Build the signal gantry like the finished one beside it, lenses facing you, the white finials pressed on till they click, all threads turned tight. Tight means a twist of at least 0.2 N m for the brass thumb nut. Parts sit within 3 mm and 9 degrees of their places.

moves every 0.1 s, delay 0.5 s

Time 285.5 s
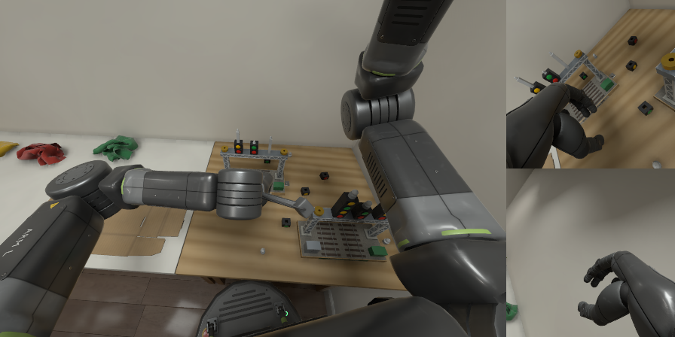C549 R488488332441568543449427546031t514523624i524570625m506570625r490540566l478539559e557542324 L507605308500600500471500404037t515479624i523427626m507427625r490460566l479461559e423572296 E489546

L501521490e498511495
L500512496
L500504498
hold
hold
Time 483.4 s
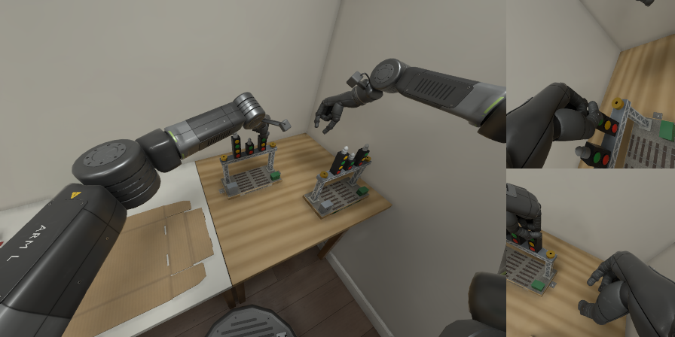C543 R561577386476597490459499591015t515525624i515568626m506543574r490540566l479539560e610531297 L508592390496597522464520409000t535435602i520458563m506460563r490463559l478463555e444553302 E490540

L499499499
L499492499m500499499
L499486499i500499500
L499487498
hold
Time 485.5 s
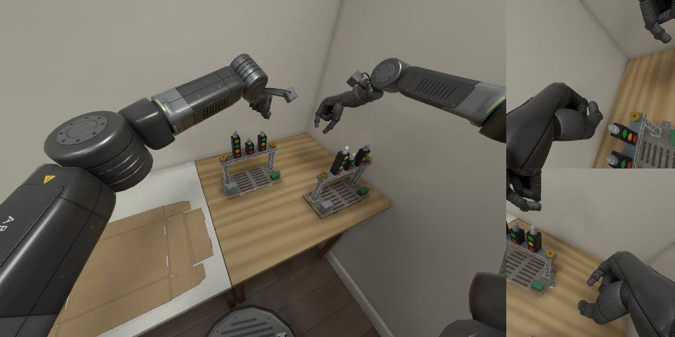C544 R561577385476597490459499591015t515525624i515568626m506543574r490540566l479539560e610531295 L508572389496597522464519409000t534435602i520458563m506460564r490463559l478463555e445540300 E490540

Lt497540523i501488553m499489541r500499501l500499501
Lt487562520i504449557m500459556r500498505l501499503
Lt487559508i505438537m500436545r500499505
Lt486539499i502451508m501451521l501499504
Lt490519496i500476496m502470503r500500502
Lm501488499r500499501l500499501
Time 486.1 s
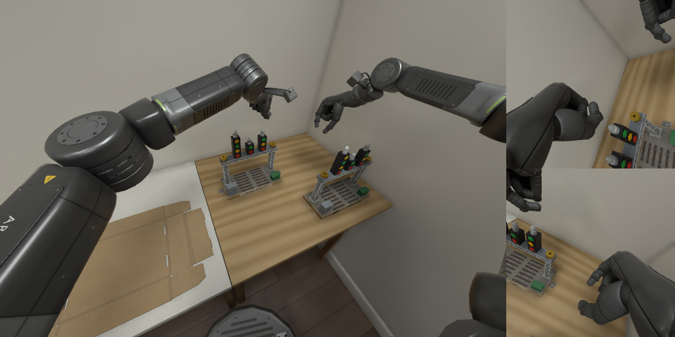C544 R561577385476597490459499591015t515525624i515568626m506543574r490540566l479539560e610531295 L508572389496597522464519409000t535439606i520462571m506461567r490463559l478463555e445540300 E490540

Lr500499501l500499501
Lr500499501
hold
Lr500499501
Rt500499500i500501500m500500501
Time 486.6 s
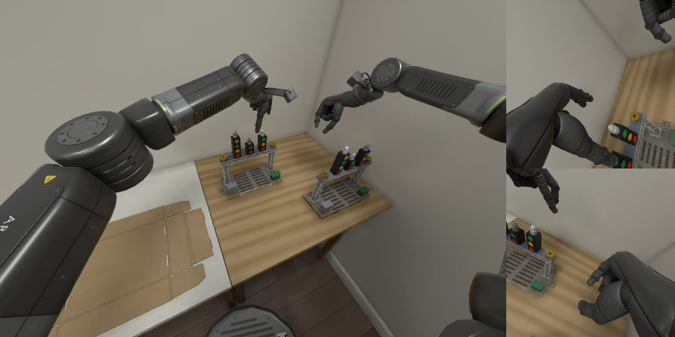C544 R561577385476597490459499591015t515525624i515568626m506543574r490540566l479539560e610531295 L508572389496597522464519409094t518509624i524400626m506401626r490461564l479462559e445540300 E490540

Rt500491502i501511502m499501512
Rt500478502i503523502m499511532
Rt500469500i506530499m498539547
Rt500472497i505525497m500561537
Ri506515497m501550518
Rt500492498m502528502
hold
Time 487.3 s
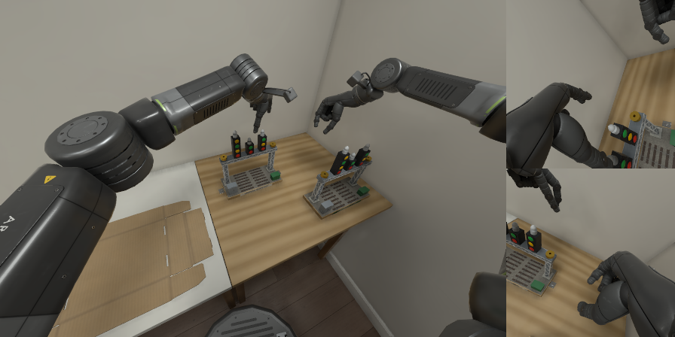C544 R561577385476597490459500591024t515520626i515576627m506543581r490540566l479539560e610531295 L508572389496597522464519409096t515512623i524396625m506394625r490460566l479461560e445540300 E490540

hold
hold
hold
hold
R488499501501496499500t500504501i500492501m500496500 L490498494499493498500t500490501i500504500m500505500
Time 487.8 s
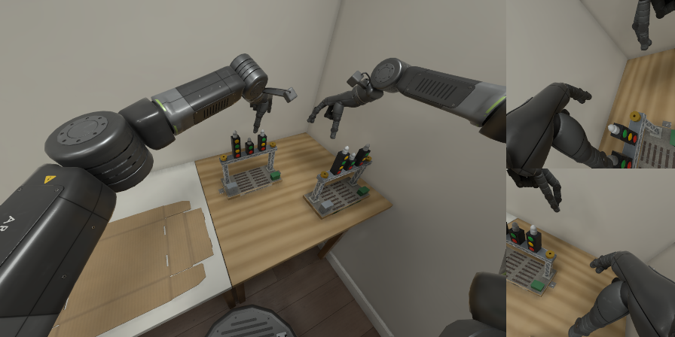C544 R561577385476597490459500591096t515488623i524605624m506605626r490540566l479539560e610531295 L508572389496597522464519409096t515512623i524396625m506394625r490460566l479461560e445540300 E490540

R476500505502491498500t500510501i500486501m500490500 L480499491498485497500t500485501i500510500m500510500
R463503508503486497500t500513501i500486501m500488500 L473499489498481496500t500484501i500510500m500512500
R457507510504483496500t500513500i500488500m500488500 L474501489498480496500t500486500i500507499m500512500
R455513511505481496500t500512500i500488500m500488500e468508526 L475504489498480496500t500486500i500508499m500512500
R456517511505481496500t500513500i500489500m500488500e466510525 L477508489498481497500t500486500i500511500m500512500
R455517511505481497500t500514500i500488500m500488500e462513525 L478510490497481497500t500487500i500512500m500512500
R456516510505482497500t500512500i500489500m500488500e460514524 L478511490497481496500t500496500i500512500m500512500
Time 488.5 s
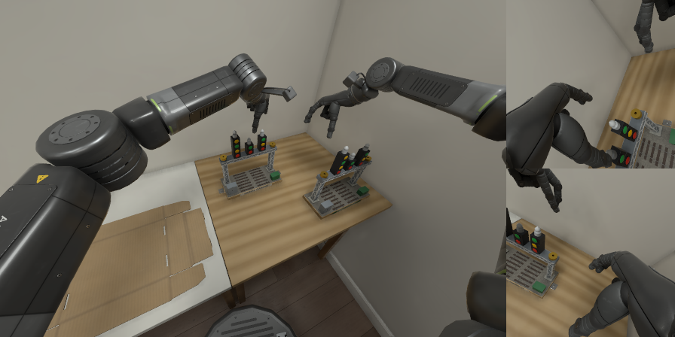C544 R556577386478597490453499589092t515492624i524597625m507602625r490540566l479539560e607531298 L504572387496598520474519405088t515503624i523401627m506399625r490460566l479461560e441539300 E490540

R460519508504483497500t500509500i500495500m500489500 L478513490497480496500t500499500i500511500m500511500
R467520506504484497500t500502500i500497500m500495500 L478513490498480497500t500499500i500505500m500505500e495502499
R480522503503489497500t500502500m500497500 L480515490498481497500i500504500m500503500e497503500
R491519501502494498500i500497500l500500499 L481514491498481496500t500497500
R498511500t501507499i500495499m500496499r500500498l500501498 L481516491498481496500t500497499i500503499m500503499l500500499
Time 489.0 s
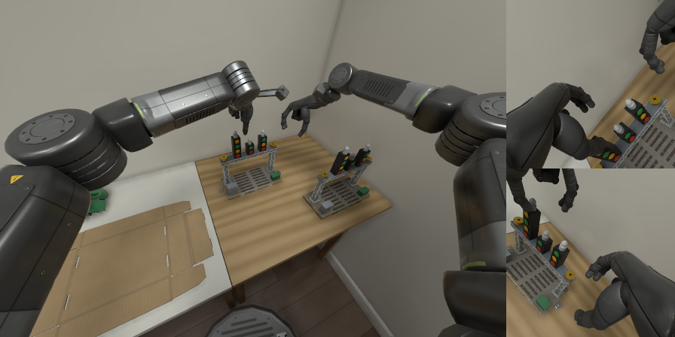C544 R535584392488599492428497569052t515513624i524578626m507582625r490540566l479539560e591535310 L493575382497599516508516402049t515482624i523418625m506418625r490460566l479461560e435539299 E490540

Rt500501500i500499500m500499500r500500499l500501500 L481516491498481496500t500499500i500501500m500501500
Ri500502500r500500501l500500501 L482518492497481497500t500496500i500503500m500502500
Rt500498500r500500501 L484519493497481497500t501489498i500505499m500505499r500500497l501500498
L488520494498485497500t500501500i500499500m500499500r499500500l501500500
L492519496499490498500r500500501
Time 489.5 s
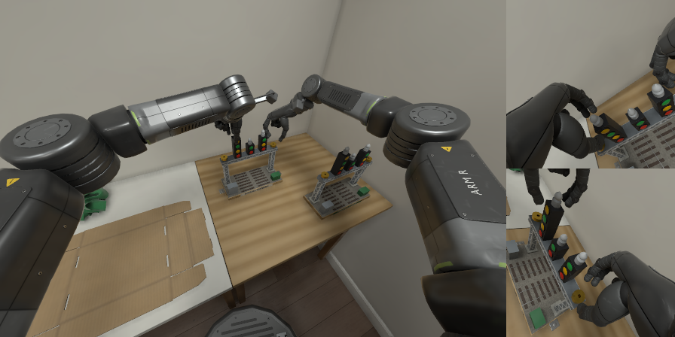C544 R522595396494600495413498550036t515521624i524571626m507572625r490540566l479539560e577543317 L483583378499599511542510410035t515479624i523428625m506428625r490460566l479461560e432541299 E490540

L496512497
hold
L499498499500500500500
L499498499
R499499498
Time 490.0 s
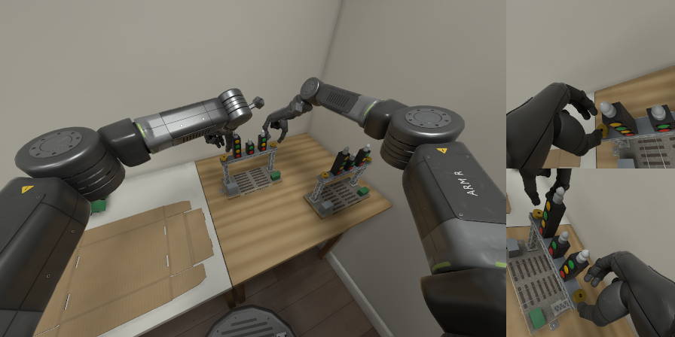C544 R522597396494600495413498550034t515522624i524571625m507571625r490540566l479539560e577543318 L474593374502600507569504428023t516471623i523433625m506432624r490460564l479461558e431547300 E490540

hold
hold
R499506497501499500500t500501500i500499500m500499500 L499507498t500499500
R499513496t500506499i500497499m500497499r500500499l500500499 L499514497t500492499i500503499m500503499r500500499l500500499e500505500
R499516497t500501500i500499500m500499500r500500499 L499516497t500498500i500501500m500501500r499500500l500501500
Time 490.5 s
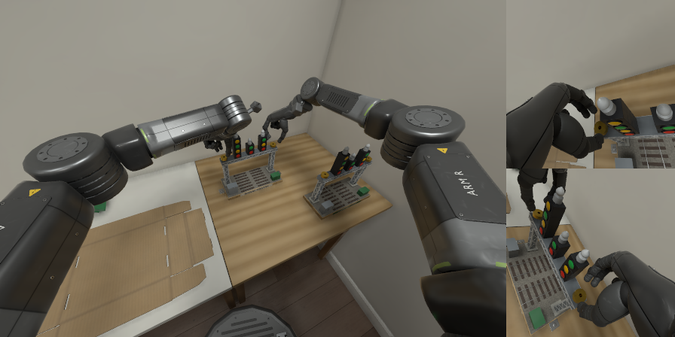C544 R521597396494600495413498550034t515522624i524571625m507571625r490540566l479539560e577543317 L474597374503600507572503431033t515478624i523429625m506429625r490460566l479461559e431549300 E490540

R499512498t500506499i500497499m500497499r500500499 L499511498t501492499i500504500m500504500r500500498l500500499
R499506498t500499501i500500501m500500501r500500501 L499507499t500502501i500500501m500500501r500500501l500500501
Rt500503500i500499500m500498500r500500501 Lt500497500i500501500m500502500r501500500
Rt500497501i500500501m500501501l500500501 Lt499504501i500499500m500499500r500500501
Rm500501500 Lt500503500
R499499499
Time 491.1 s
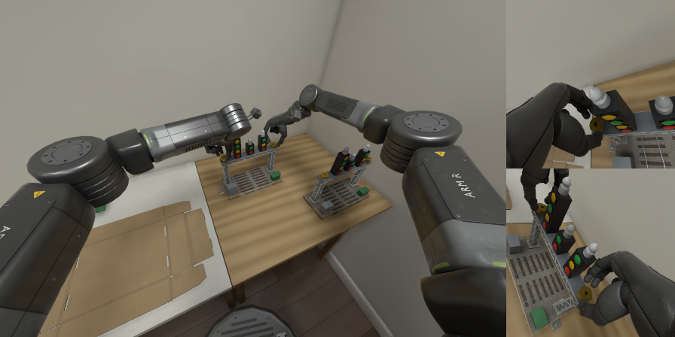C544 R521602395494600496413497549029t515525624i524570625m507569625r490540565l478539559e578546317 L474602374503600507572503431028t515473624i523431625m506430625r490460566l479461559e431550300 E490540

hold
hold
Rt500505500i500493500m500495500 Lt500496500i500504500m500504500
hold
R500498498500501500500t500505500i500493500m500495500 L499498498500501500500t500496500i500505500m500504500
Rt499500500i500493500m500495500 L499498498500502500500t500496500i500505500m500504500
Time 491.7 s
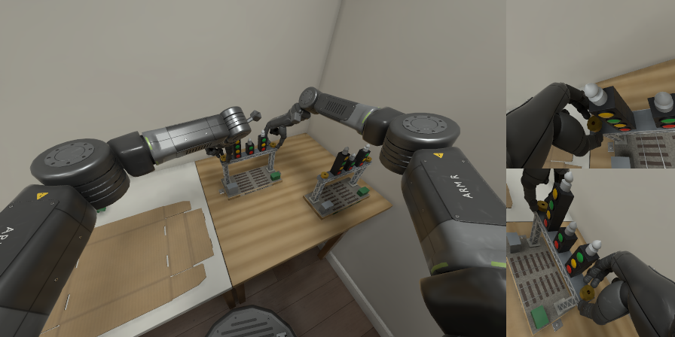C544 R521603395494600496413497549029t515525624i524569626m507569625r490540566l478539560e578547318 L474603374503600507572503431029t515475624i523431625m506431625r490460566l479461560e431552300 E490540

R499498499500502500500t500505499i499495499m500497499 L499499499501502500500i501500500m500504500
R499499498500504500500t502518494i498490496m499491496r500500497l501500498 L499499499501504500500t500501500i500499500m500505500
R500499498500510500500t504531488i497486493m499487493 L499499498500509500500t500499500i500502500m501500500
R500498498500516500500m499488494r500500497l501501497 L499499498500515500500t501487496i499508498m500505498r500500499l500500499
R499498499500519500500t505529488i497485494m500487494r500500497l501500497 L499499499500519500500t502477492i498513496m499510495r500500497l501500497
R499498499500520500500t505531487i497484494m499485493r500500497e504481496 L499499499500520500500t502476492i498513496
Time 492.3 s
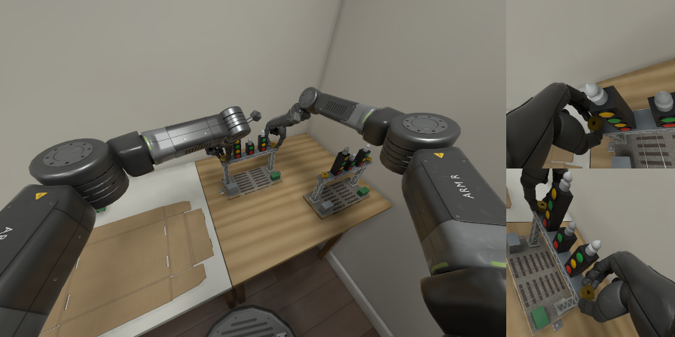C544 R521603395494600496413497550020t515528625i524562627m507564626r490540566l478539560e578547317 L473603373503600507571503430021t515472624i524435626m506436625r490460566l479461560e430551300 E490540

R499498499501520500500t506531487r500500497l500500498 L499498499500520499500i498514496m499510496r500500497l501500497
R499497499501520500500r500500497l500500498 L499498499500520499500t500475491i498515495m500510496r500500497l500500497e483499495
R499497500500520500500l500500498e495483498 L499498500500520500500t499472489i497517494m500512495r500500497
R499497500500520500500r500501497l500501498e494488500 L499498500500520500500t498469486i497518493m500512494r500500497l500500498
R499497500500520500500 L500498500500520499500r500500497l500499498
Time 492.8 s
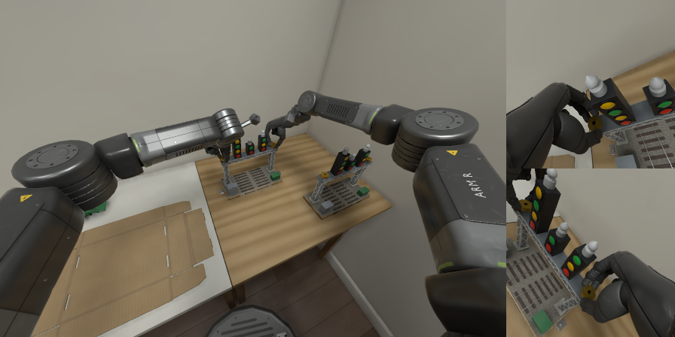C544 R521603395493600496425497566016t514531624i524560625m506563625r490540563l479540557e582543316 L473603374503600506557503418017t516470624i524436626m506439625r490460565l479461559e424552298 E490540

R499497500500520500500e492488499 L500498500501520499500t497469486l500499498
R499497500500521500500t508531487r499501499l500501498e490491501 L499498500501520500500t496470486r500499498l500499498
R499498500500521500500e491495501 L499498500500520500500
R499498500500521500500e491497501 L500498500500520500500
R500498499500519500500t510531486r500501499e492499502 L500498500500518499500t495470487i496518493m501511495r499499499l500499499
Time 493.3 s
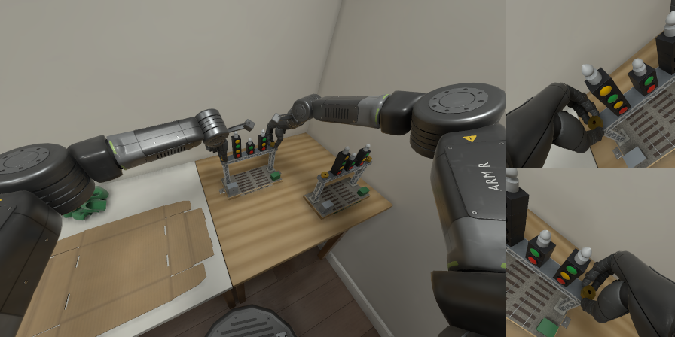C544 R521603395493600499451497587015t513531624i525560625m505562625r490540559l479540553e582533314 L473603374505600504525503403014t520469624i524437626m505441624r490460560l479461554e416551296 E490540

R500498499501513500500 L500498500501512499500
Lt493470486r499499499
Rt512531487i496485494m501485493r500501499
R500498500
Rt513531487 Lt491469486m501509495r500498499
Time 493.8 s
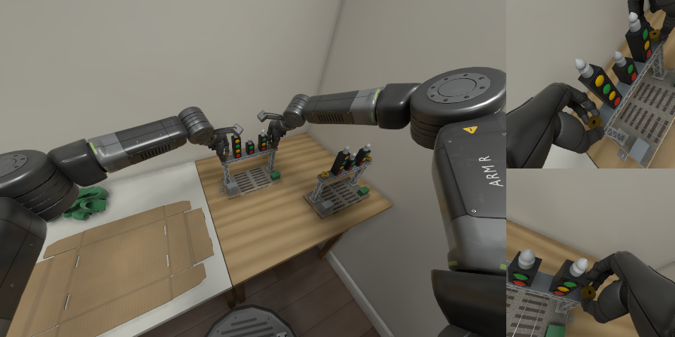C544 R521603395492600501484497599015t511531624i525559625m505563625r490542557l478541551e578528314 L473603374507600502490503400014t521468624i525437626m504441624r491459557l478459552e410553293 E490540

R500498500500500500500t507517495i498492497m499492497e500505502 Lt494484495i498509497m501505498r500499500
R500498499500499500500t500501500i500499500m499500500e503506501 L501498499500500500500t501500500i500501500m500501500r500501500
R500498499500498500500t500499500i501500500m499501500e504507501 L501498499499499501500t500501500i500499500m500499500
R500498499500498500500i500501500m500502500e504509502 L501499498499498501500t499501500i500499500m500498500
R500498499500498500500t501499499i500502499m500502499e506509500 L501499498500497500500t498501500i500498500m500497500
